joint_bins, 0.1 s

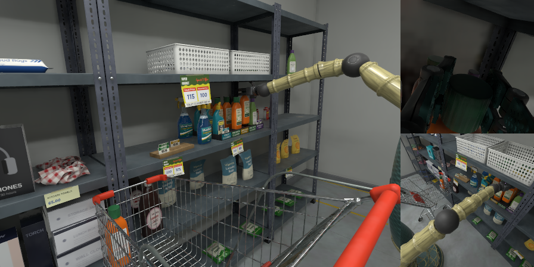R joints 130 10 26 63 -141 -31 119, 1164 -194 656, 99 -16 -5, -16 -99 0, 39. Torso joints 519. Base. Camera -64 966 709, 83 -52 -21, -54 -84 -4

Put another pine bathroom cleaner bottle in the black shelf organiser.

128 128 128 129 127 127 129 0 128 128 128 128
